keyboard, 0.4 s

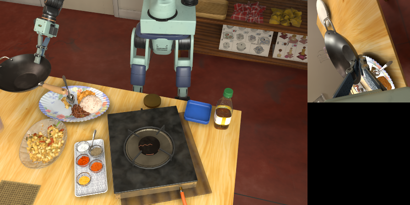R -541 956 1163, -29 74 -61, 32 68 66, 3. Camera 1113, 0 73 68, 100 0 0

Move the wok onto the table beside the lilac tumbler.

> a82 f44 w4 x3
